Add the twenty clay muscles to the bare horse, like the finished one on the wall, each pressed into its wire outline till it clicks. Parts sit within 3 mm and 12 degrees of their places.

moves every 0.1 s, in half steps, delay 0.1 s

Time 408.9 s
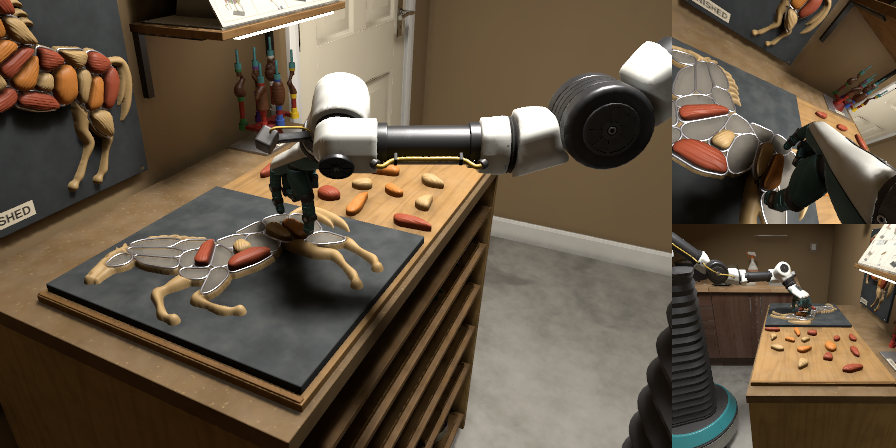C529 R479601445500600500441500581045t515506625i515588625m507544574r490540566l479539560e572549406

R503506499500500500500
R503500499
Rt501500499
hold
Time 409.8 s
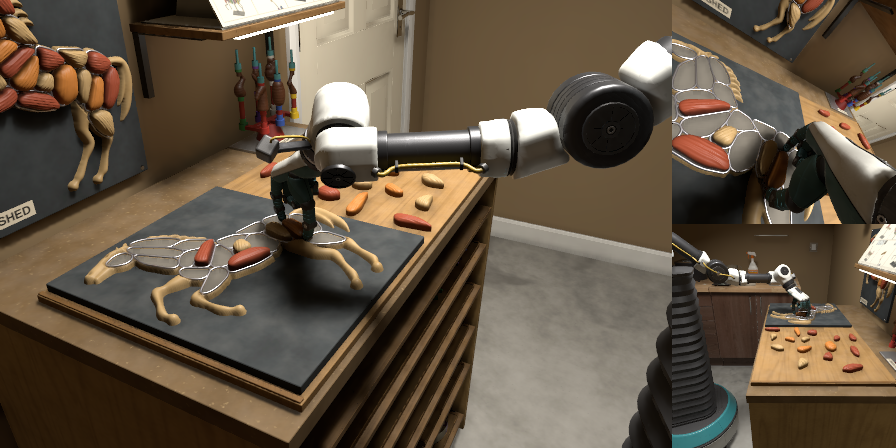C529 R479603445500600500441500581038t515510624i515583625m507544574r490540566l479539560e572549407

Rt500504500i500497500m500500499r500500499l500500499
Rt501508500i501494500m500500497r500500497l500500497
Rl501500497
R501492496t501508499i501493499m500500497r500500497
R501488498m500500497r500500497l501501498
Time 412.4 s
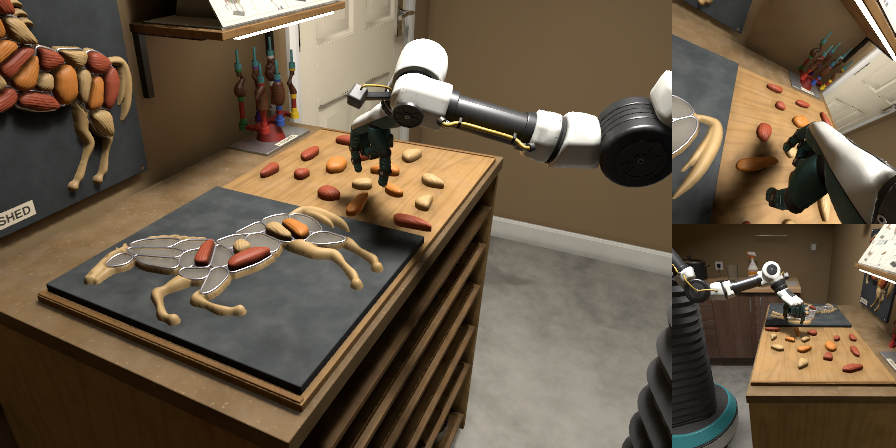C529 R512596481500600500448500585039t515510624i515584626m507543574r490540566l478539559e597564428

R556518554
R542516540
R527514523500502500500
R515512512
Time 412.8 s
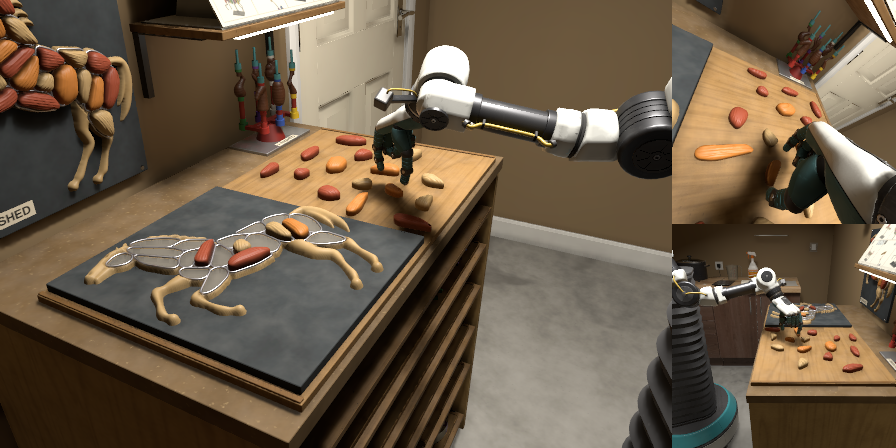C529 R522600491500600500450500587039t515510624i515584626m507543574r490540566l478539559e608565438

hold
hold
hold
R501506498
R503516499
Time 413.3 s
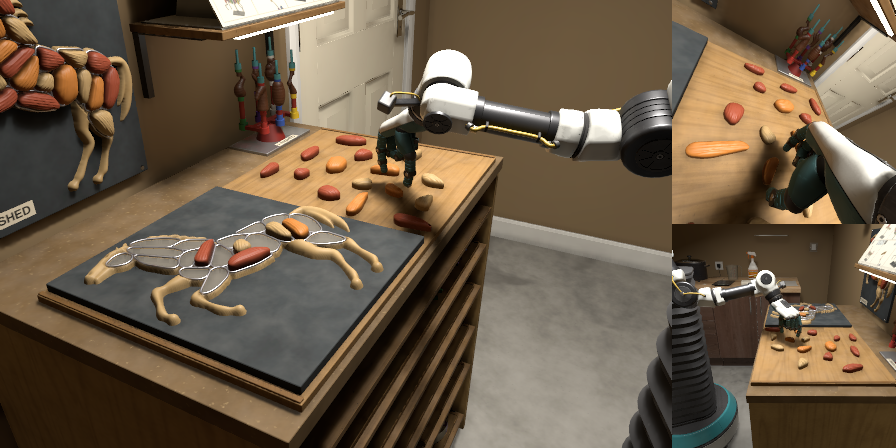C529 R523602492500600500451500587039t515510624i515584626m507543574r490540566l478539559e609565439

R503526499
R501526498
R501522498
R501512498
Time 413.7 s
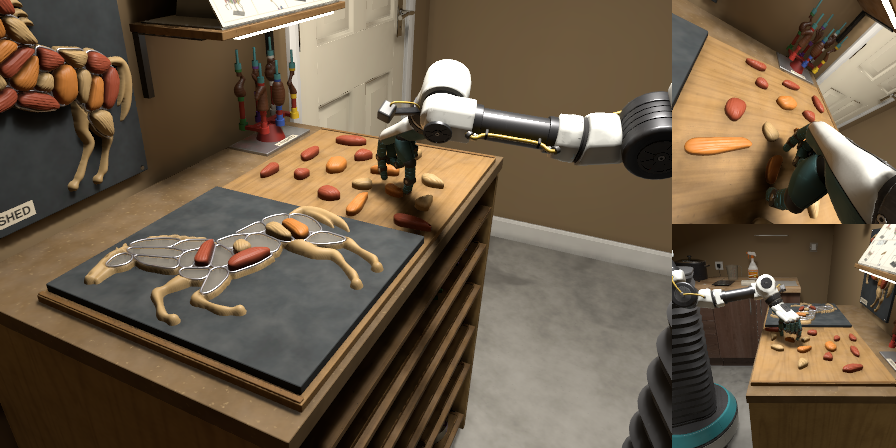C529 R523606492500600500451500587039t515510624i515584626m507543574r490540566l478539559e610566438

R501504498
hold
hold
hold
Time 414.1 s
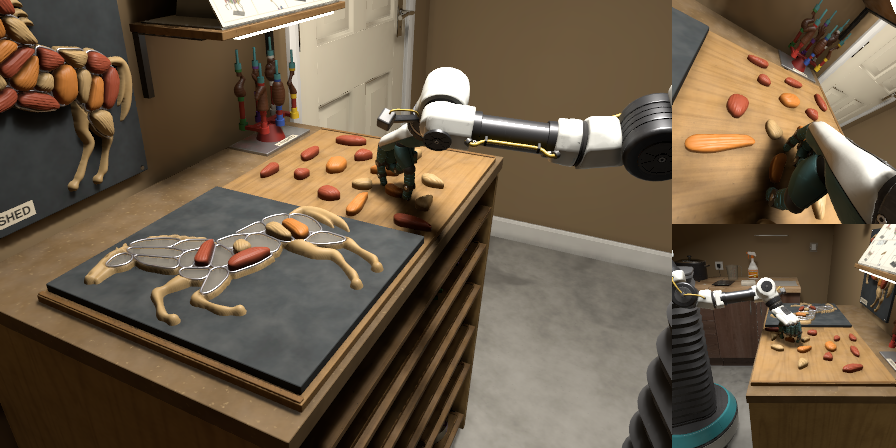C529 R523609492500600500451500587039t515510624i515584626m507543574r490540566l478539559e609566437

Rt500506500i500489500
hold
Rt500506500i500495499
Rt500504500i500497499
Rt501500500
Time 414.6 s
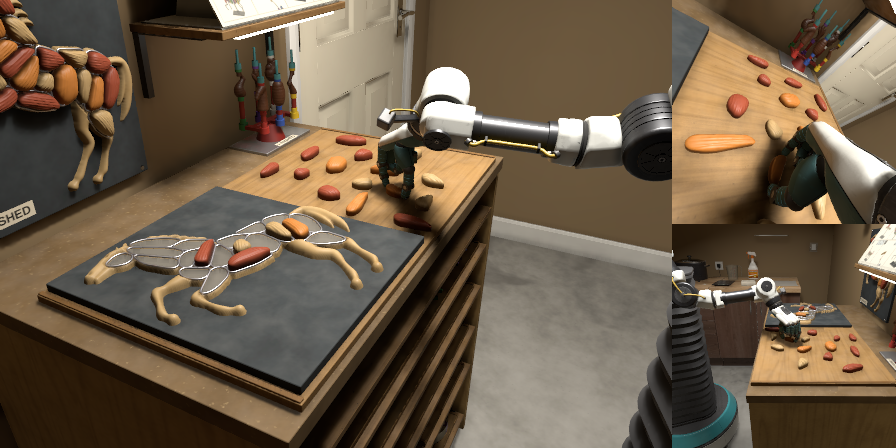C529 R523609492500600500451500587029t515515624i515575625m507543574r490540566l478539559e609566437

Rt501503500i501493500m500500499r500500499
Rt500506499i501491499m500500497r500500497l501500497
Rt500507499
R503490499t500508499m500500497r500500497
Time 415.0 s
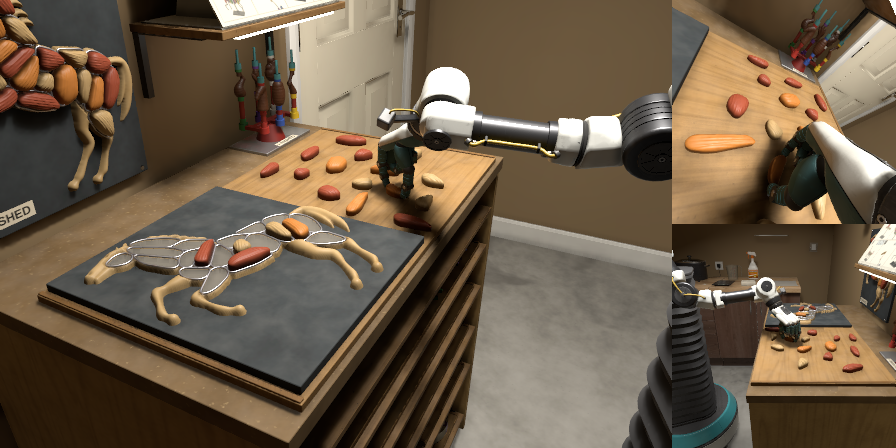C529 R523609492500600500451500587028t515515624i515572625m507543573r490540565l479539558e609566437

R503480499m500500497r500500497l500500498
R501462498m500500497r500500497l500500498
R501448496m500500497r500500497l500501498
R501440496
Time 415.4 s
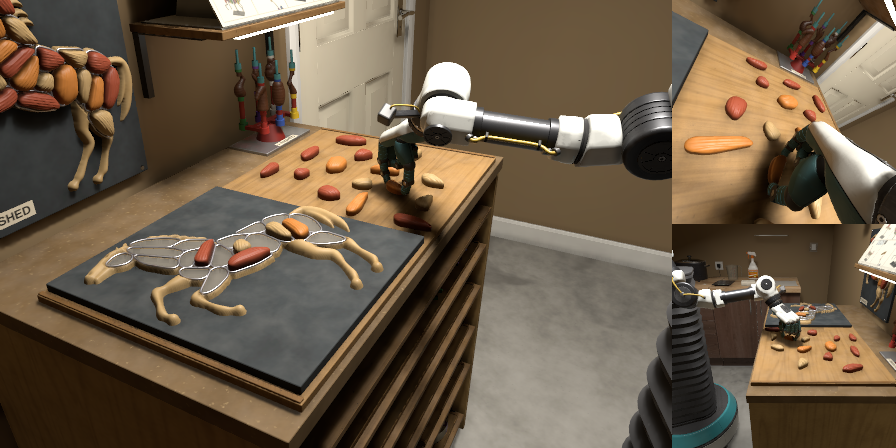C529 R523606492500600500451500587027t515516624i515572625m507544569r490540561l479539555e610566438

R501446496m500500497r500501498l500501498
R501456498
R500468500
R501480498m500501499r499501499
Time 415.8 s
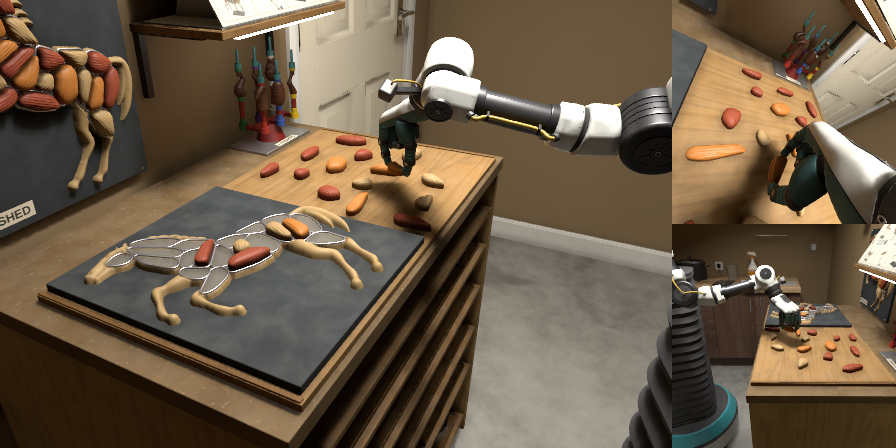C529 R524596492500600500451500587027t515516624i515572625m507544566r490541559l479541553e609565440

R501490498
hold
hold
B502501501
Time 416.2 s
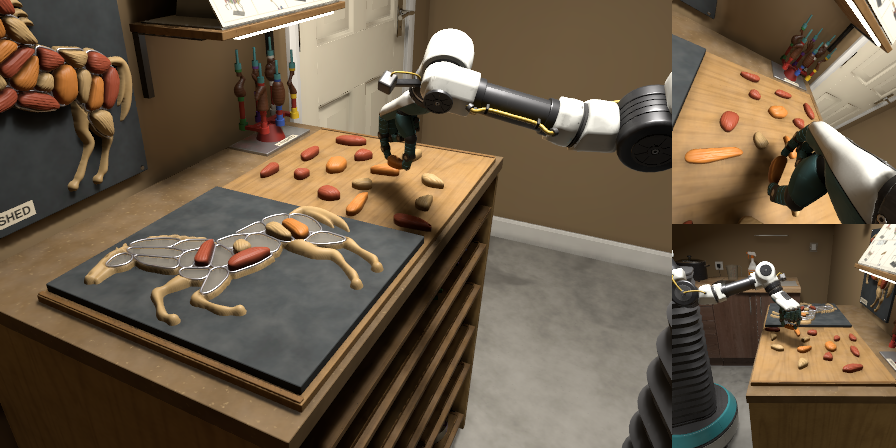C529 R523594492500600500451500587027t515516624i515572625m507545565r490541558l478541552e609564441

B508502505
B518504510
B527507514
B535509518
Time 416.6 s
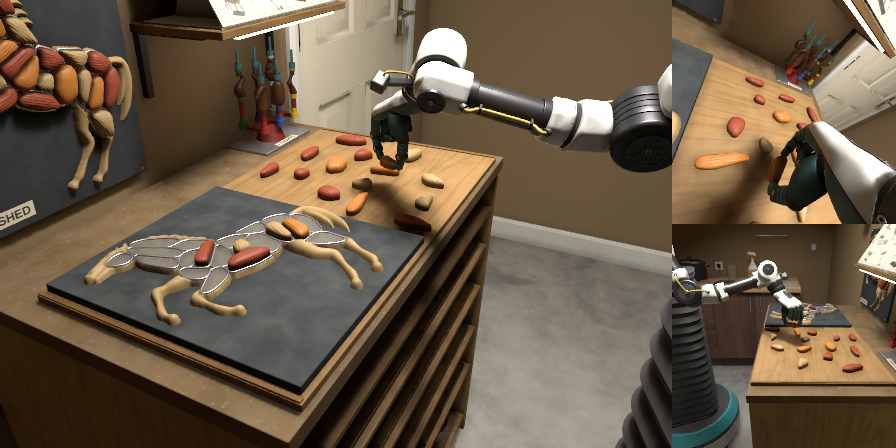C529 R518594490499600500449499586027t515516624i515572625m507545565r490541558l478541552e605564440

B541511522
R497498497 B545512525
B547513526
B546512525
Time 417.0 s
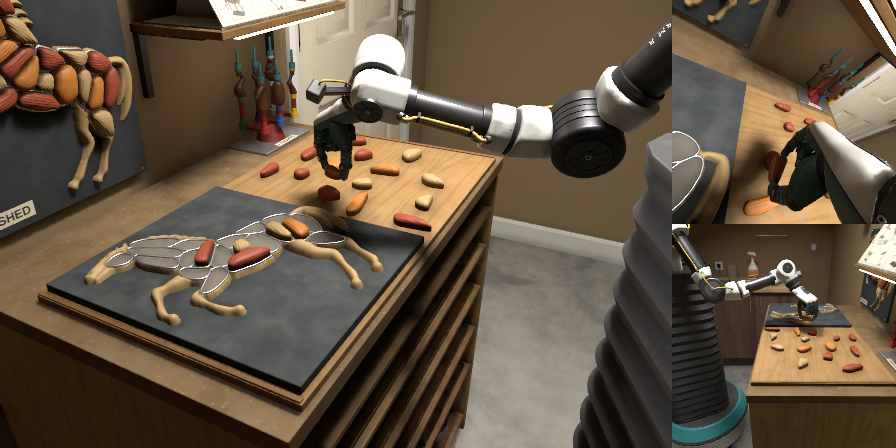C529 R491594480500600500444500583027t515516624i515572625m507545565r490541558l478541552e583564437

B544512524
B539510522
B533509518
B525506514
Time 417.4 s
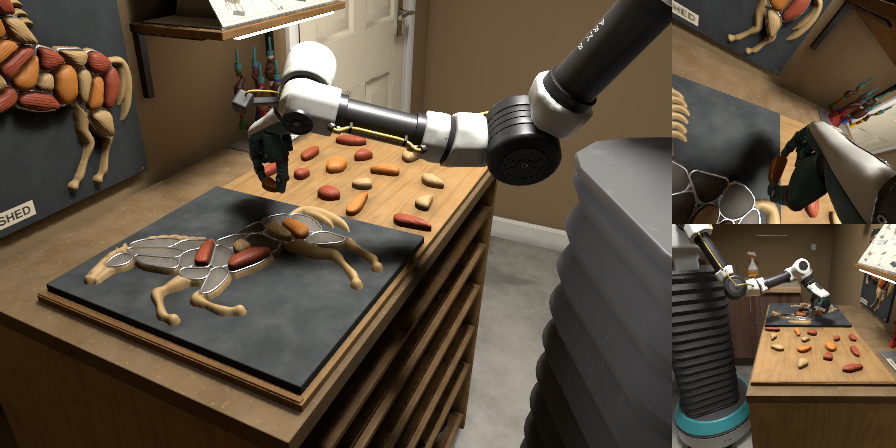C529 R465594469500600500438500579027t515516624i515572625m507545565r490541558l478541552e560564431

B516504509
hold
hold
hold
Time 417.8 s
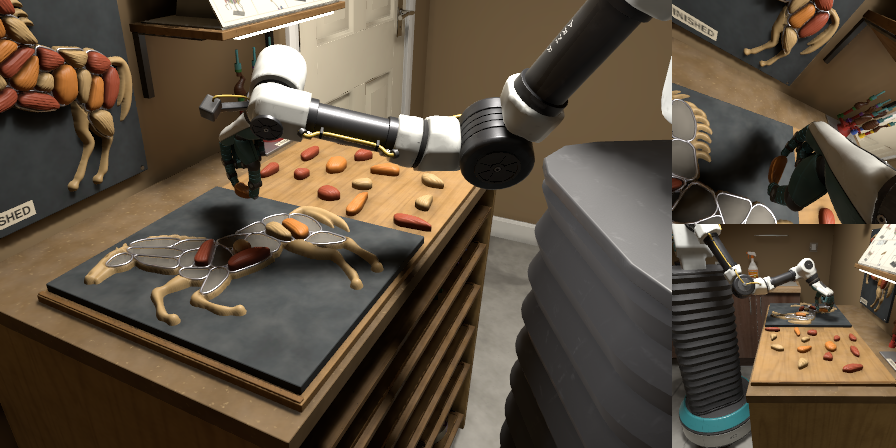C529 R457594464500600500437500577027t515516624i515572625m507545565r490541558l478541552e551564429

hold
hold
R496498494500502500500
R494496483500508500500
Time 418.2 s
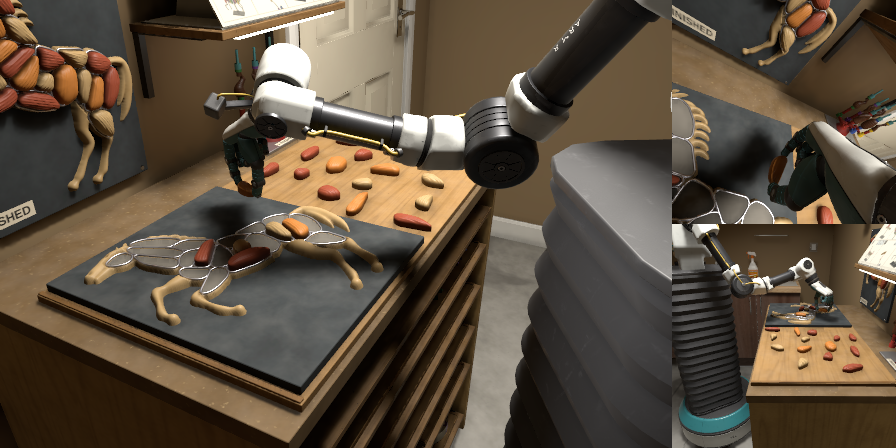C529 R458594465500600500437500577027t515516624i515572625m507545565r490541558l478541552e550564429

R488492465500518500500
R475490437500532500500
R463488413501544498500
R453492394501552498500
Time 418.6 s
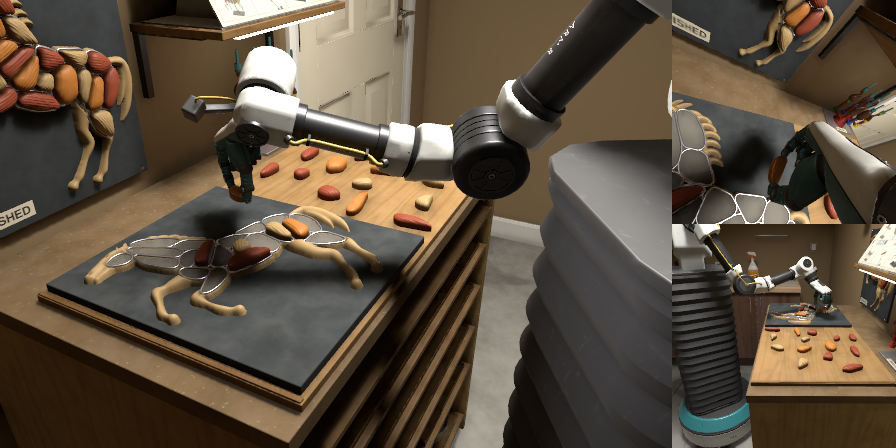C529 R454594457500600500448500586027t515516624i515572625m507545565r490541558l478541552e546565422

R449494388500556500500
R451500393500554500500
R459502407500548500500
R471506426500538500500
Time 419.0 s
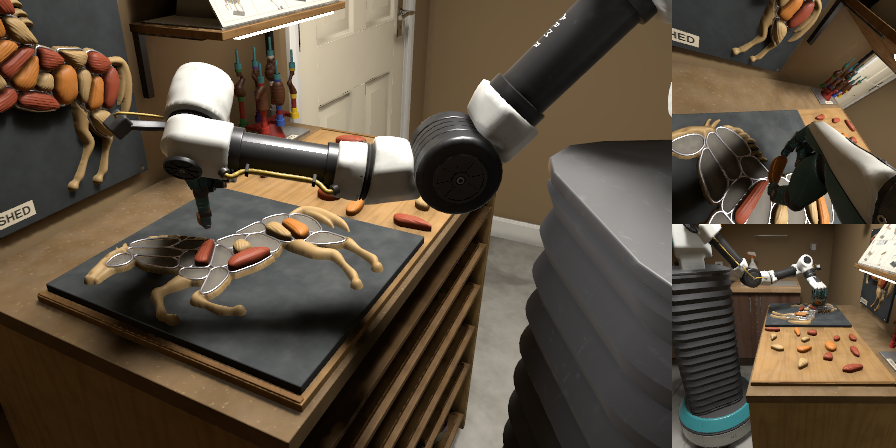C529 R445593437500600500481500598027t515516624i515572625m507545565r490541558l478541552e530559401

R479508443500530500500
R487508463500520500500
R492508477500512500500
R497506490
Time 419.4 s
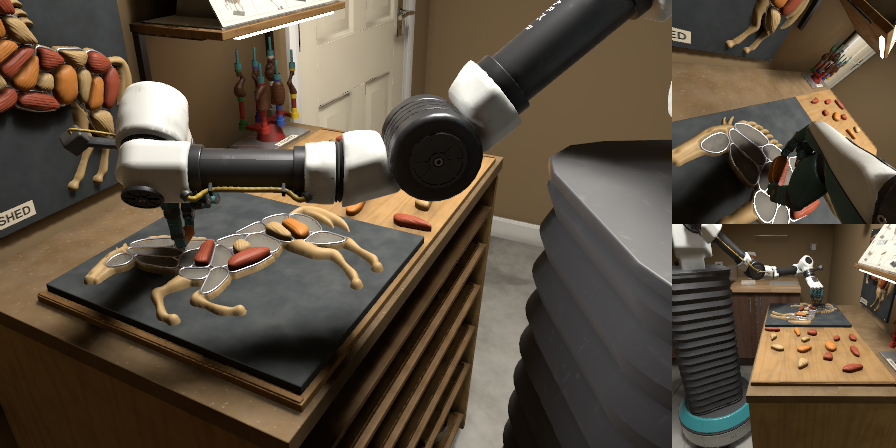C529 R441595427501600500500500600027t515516624i515572625m507545565r490541558l478541552e521551392

R500504496
hold
hold
hold
R503506497
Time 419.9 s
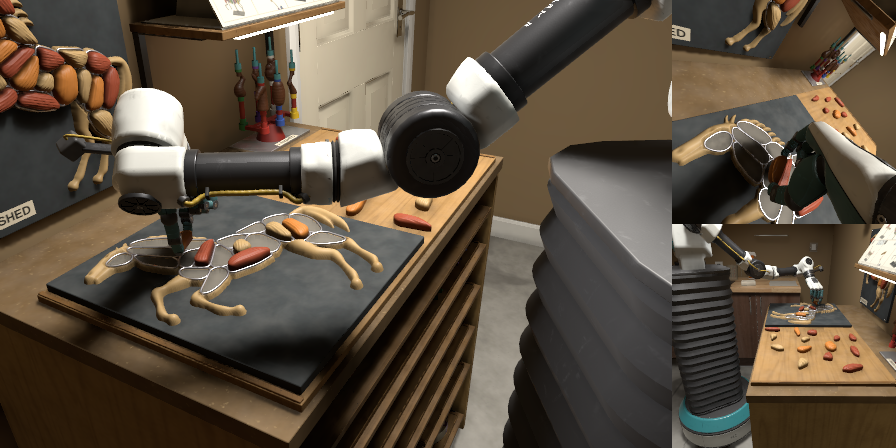C529 R440597426500600500501500600027t515516624i515572625m507545565r490541558l478541552e520550392

R505516498
R505526498
R503524499
R503518499
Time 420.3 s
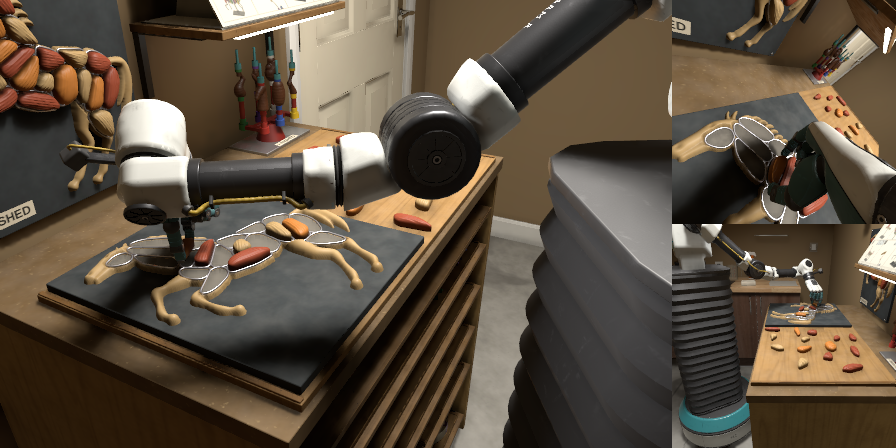C529 R440600426501600500500500600027t515516624i515572625m507545565r490541558l478541552e520550392

R503512499
R503504499
hold
hold
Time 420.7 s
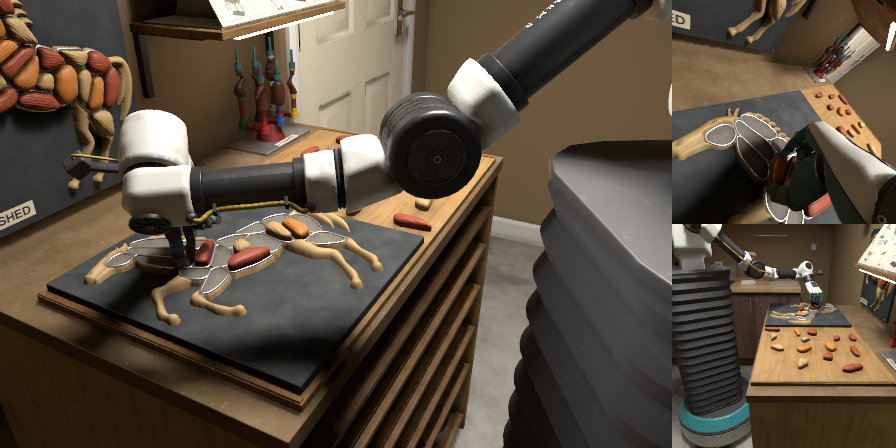C529 R440603426500600500500500600027t514516624i515572625m507545565r490541558l478541552e520550392

Rt500505500i501495500r500501499
Rt500502500i500498500r500501500
Rt500499500i500501500r500499500
Rt501497500i500503500r500499500
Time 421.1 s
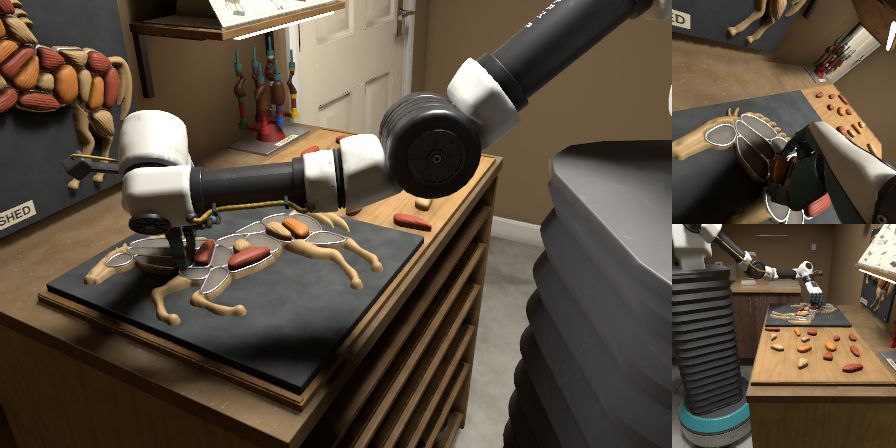C529 R440603426500600500500500600028t514516624i515573625m507545565r490542558l478541552e520550392

Rt501495500i500505500
Rt501495500i500507500m500499504r500500503l500499503
Rt501495500m500500506r500499504l500499504
Rt502496501m500500506l500499503
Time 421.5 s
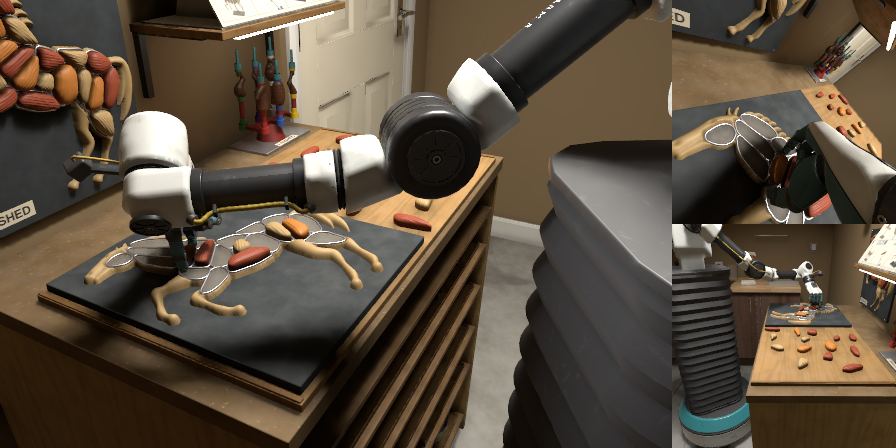C529 R441603426501600500500500600035t513512624i515579625m507544567r490541559l478540554e520550392

R501494496t502496501m500500505r500500502
R501484496t503497501r500500502l501500502
R501474498t502499500m499500502r500500502
R503470499r500500502
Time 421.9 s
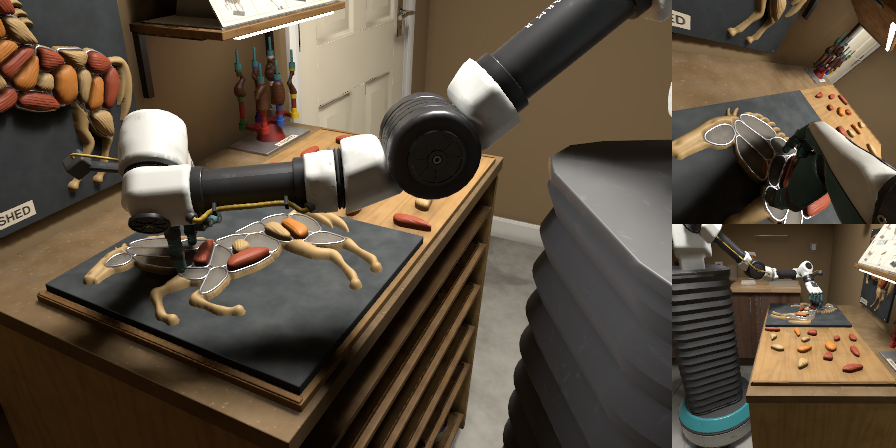C529 R440602426500600500500500600039t515508625i515581625m507544573r490540563l478539557e521550392

R503474499t500503500m500500501r500500502l500500502
R503482499t499503500r500500502
Rt499503500r500500502
hold
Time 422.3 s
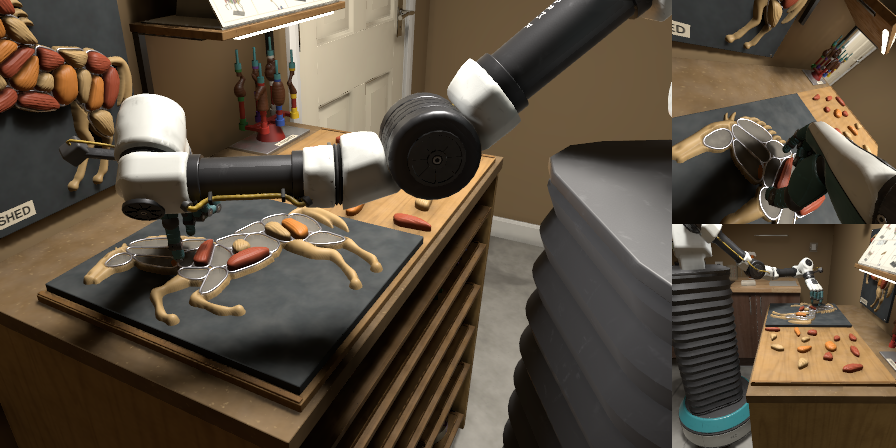C529 R440598426500600500501500600036t515511625i515581625m506544574r490540565l478539559e521550392

hold
hold
hold
hold
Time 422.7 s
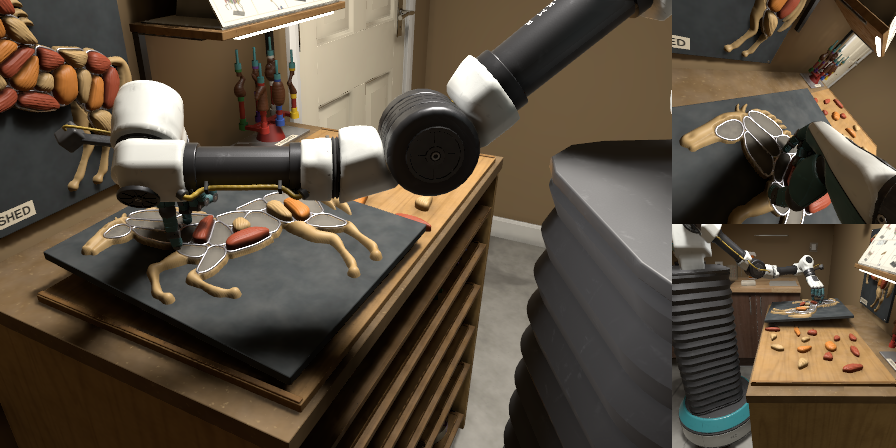C529 R440596426500600500501500600035t514513624i515582625m506544574r490540566l478539559e520550392

hold
Rt504503500
R502504501502500501500t505504500
Rt505506500
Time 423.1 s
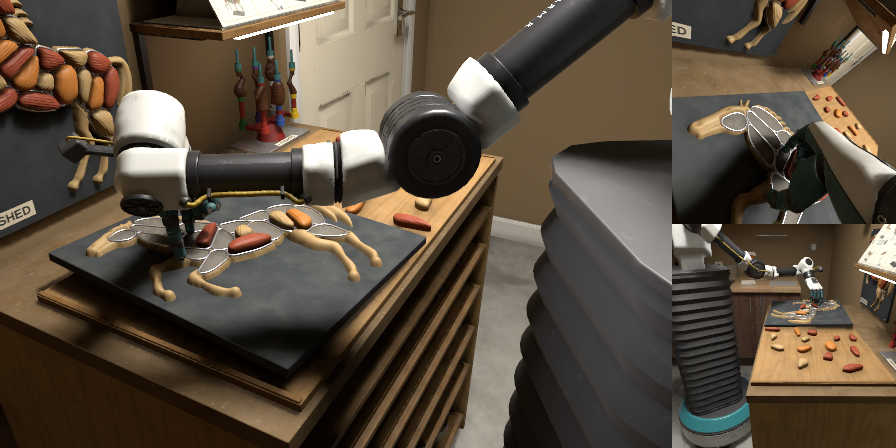C529 R440598426500600499500501600039t512508624i515581625m506544574r490540566l478539559e520550392

Rt506507500
Rt506508500
Rt506508500
Rt506508500
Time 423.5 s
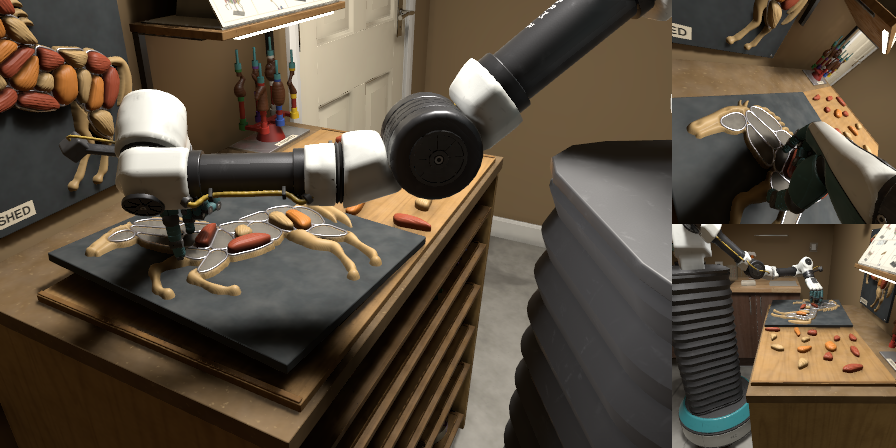C529 R441597426500600499500501600038t513509624i515581625m506544574r490540566l478539559e521550392

Rt506509500
R502500501
R502494501t507510500
R502490501
R499486502t506510500
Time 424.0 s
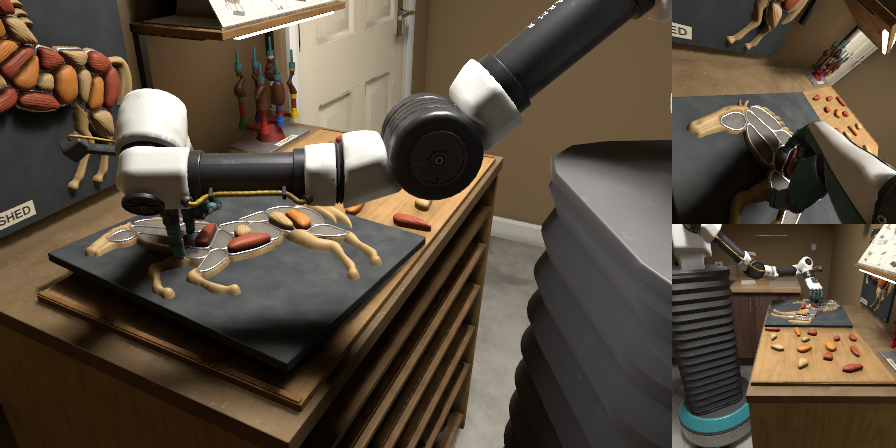C529 R441597426500600499500501600037t514510624i515581625m506544574r490540566l478539559e521551392

R499486502t505509500
R500482500
R503482499t500501500
R503478497t496494500
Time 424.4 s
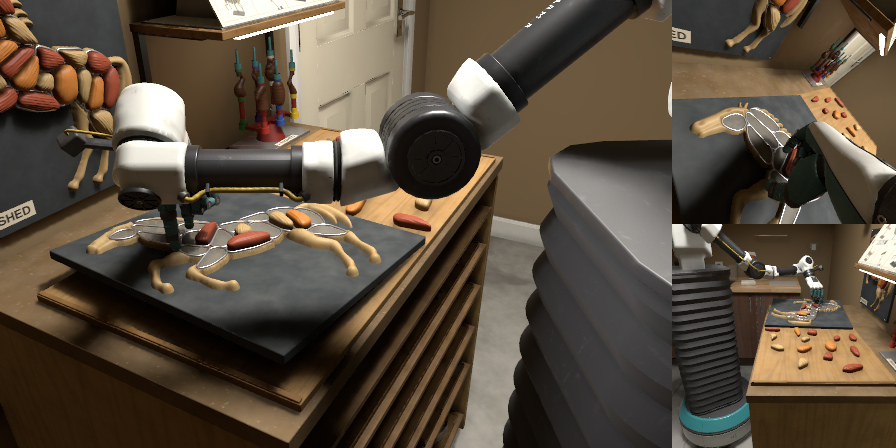C529 R440595427500600500500500600028t520520624i515581625m506544574r490540566l478539559e520550392

R503480497t495493500
R503478497
R503468497t498497500
R501454498
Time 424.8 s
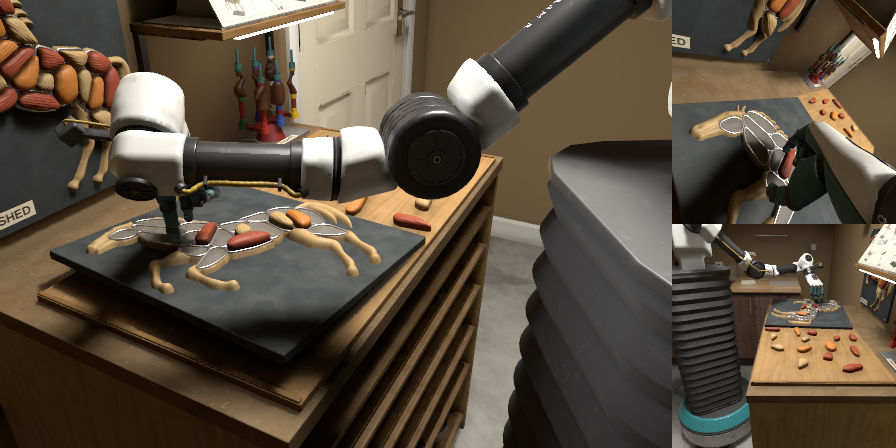C529 R440592426500600500500500600034t515514624i515581625m506544574r490540566l478539559e520550391

R501444498t500499500
R503442499
R503450497
R503464499
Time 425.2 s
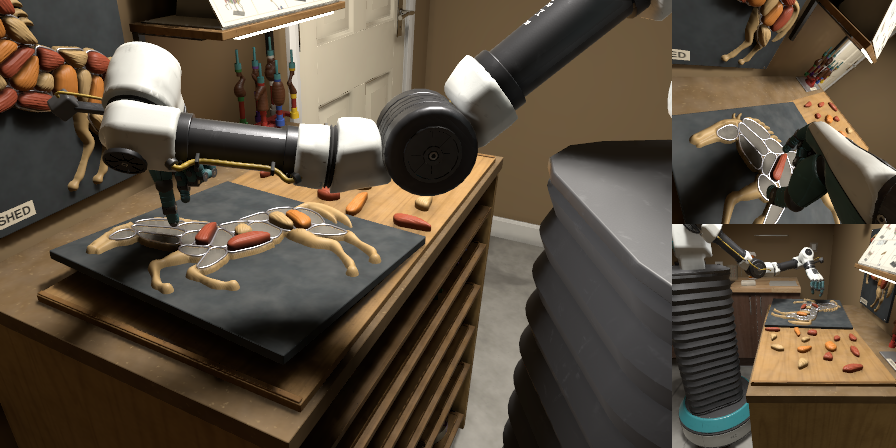C529 R440583426500600500500500600035t515513624i515581625m506544574r490540566l478539559e519549391

R503478499
R501484498
hold
hold
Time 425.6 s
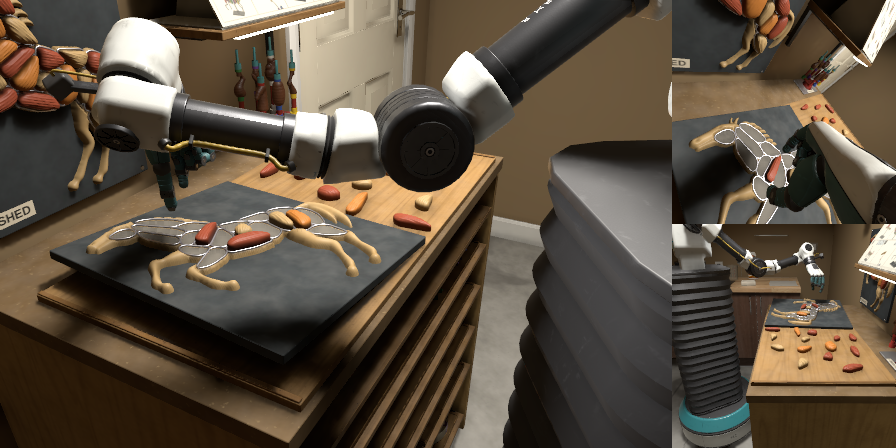C529 R440578426500600500500500600035t515513624i515581625m506544574r490540566l478539559e518548391

hold
Rt502501500i500502500
Rt524513500i501512500m499500512r500499503l501500501
Rt548536489i504531494m498520541r499505528l500499510
Rt551557472i507551479m497570548r495541553l494515537
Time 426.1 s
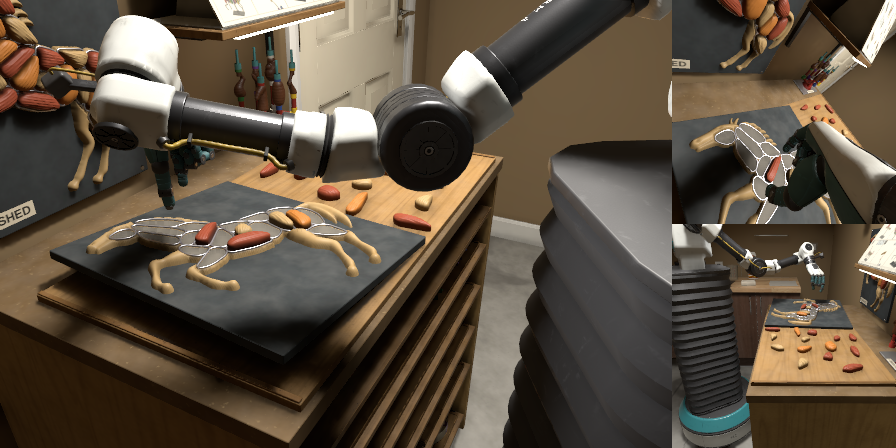C529 R440578426500600500500500600034t522515625i515585626m506543577r490540567l479539560e518548391

Rt526568457i508543478m499602517r493587539l483555541
R503496499t493559459i508525483m500583489r494597501l480580514
Rt482537473i505509492r498559483l484563491
Rt491513490m500509493r500519487l494528485
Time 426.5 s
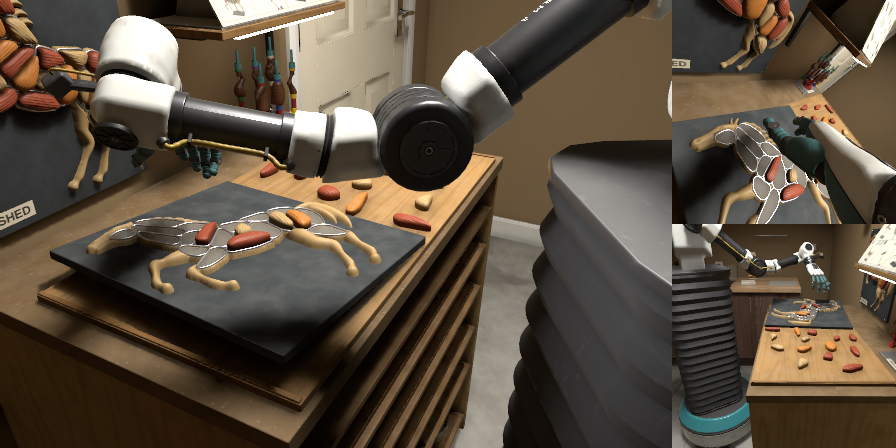C529 R440578426500600500500500600035t570588585i524637604m504639615r483620617l463590605e518548391

Rt496501502i501495504m500483511r500497502l499506495
Rt495491512i502488510m500430517r502463517l503485510
Rt487484517i502477517m501398481r505413501l512443512
Rt479478517i502481513m501418446r507408457l519421481
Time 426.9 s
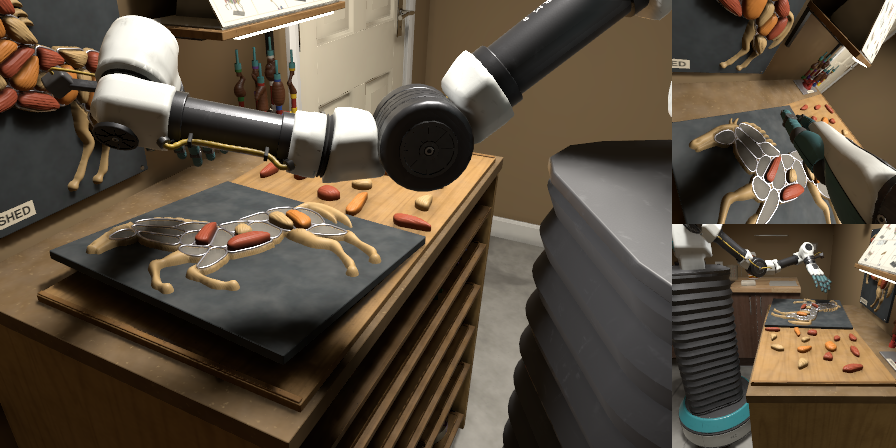C529 R440578426500600500500500600012t557600579i527634606m504621623r483627612l459615593e518548391

Rt481484511m501463446r506442441l515441455
Rt487492504i500491504m500494473l510479455
Rt495498498r500500487l503499478
Rt499499498m500501495r500501494l501501493
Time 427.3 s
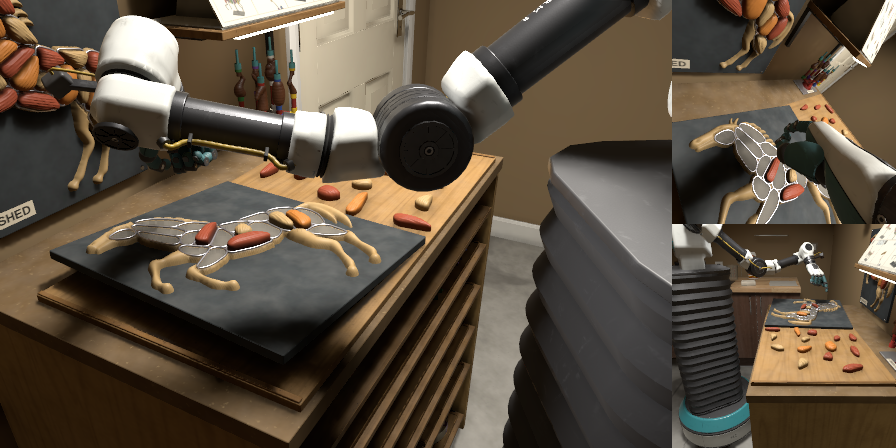C529 R440578426500600500500500600000t534579596i529614620m505539570r491536565l478537561e518548391

R502498501500496500500m500501496l500500498
R498500506500488500500r500501497
R493502512498478499500t499499500
R488506521497464501500
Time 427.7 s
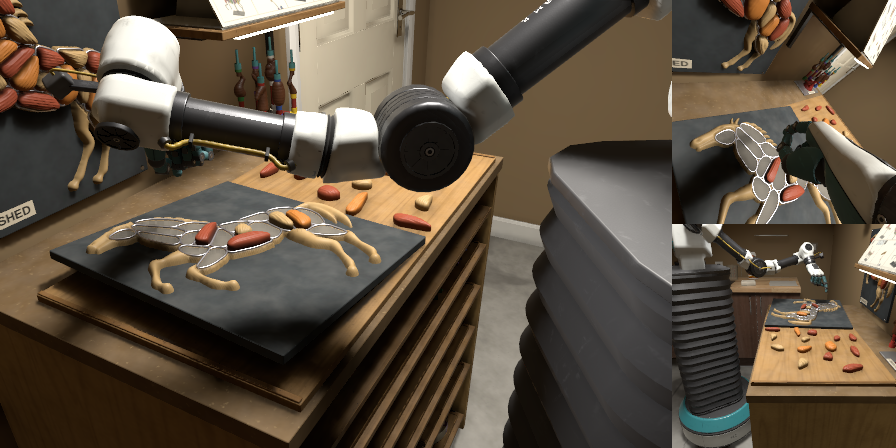C529 R440578427500600500498500600000t533579594i528610621m505540565r490537559l478537554e519548392

R484510530496454500500
R481512538496448499500
R478510541496446499500
R475512542496446499500
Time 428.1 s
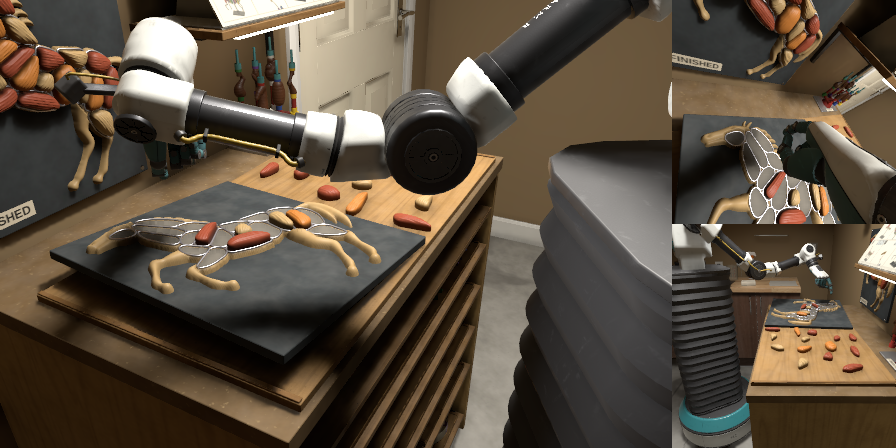C529 R437581432501600497471503596000t532578594i528610621m505540564r490538559l478537554e521551397

R473512543496446499500
R472510545496446499500
R472508545496448499500
R473508541496454499500
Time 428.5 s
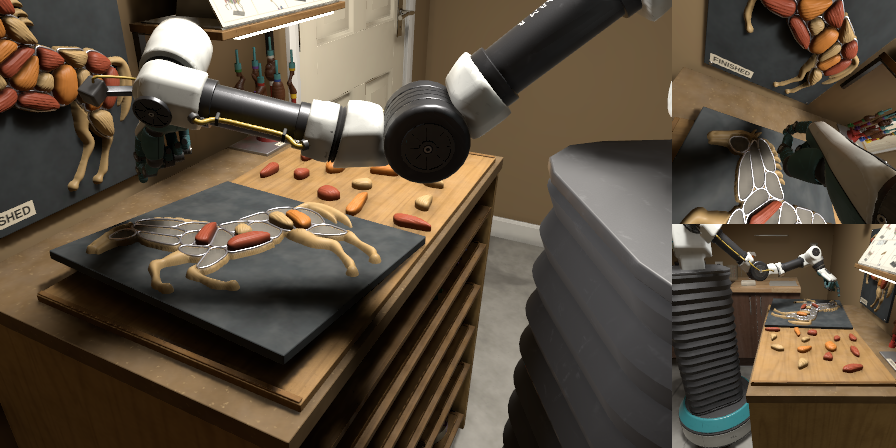C529 R432584441505600496439506579000t532578594i528610621m505540564r490538559l478537554e522551406

R477510536496462499500
R481520531498472499500
R487530527498480499500
R489536524498484499500
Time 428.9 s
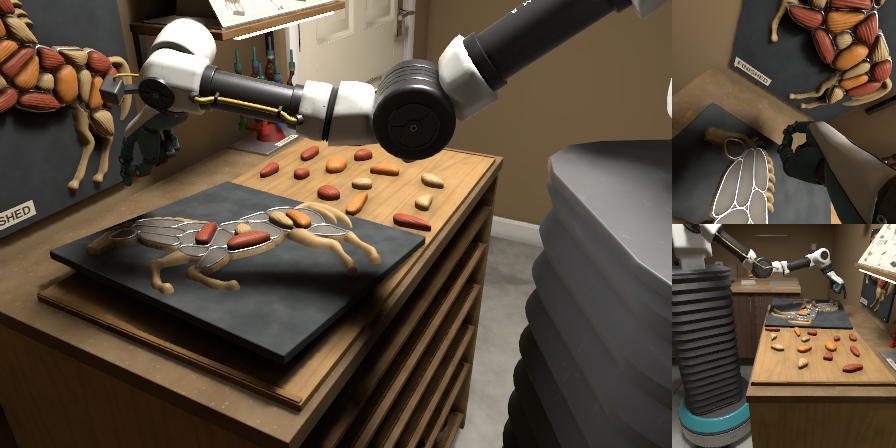C529 R427587448507600495421509560000t532578594i528610621m505540564r490538559l478537554e519547414

R492532521500488500500
R497522514500492500500
R499512508500494500500
R499506504
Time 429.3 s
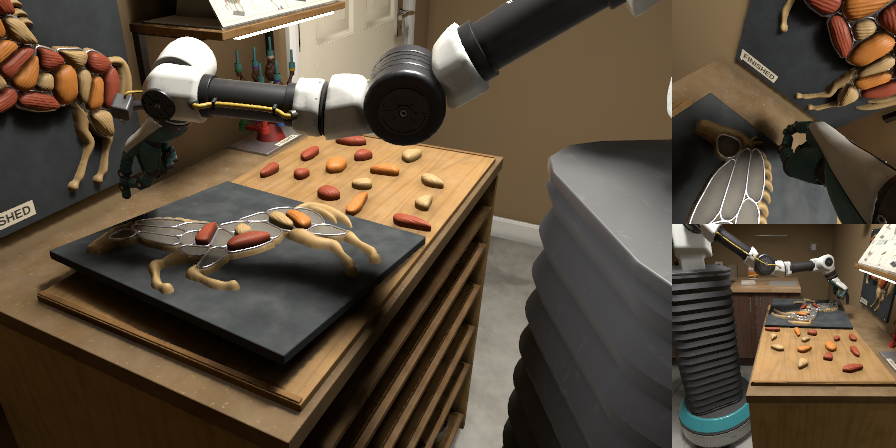C529 R425594453509599495416510553000t532578594i528610621m505540564r490538559l478537554e517543416

hold
hold
hold
R506508507
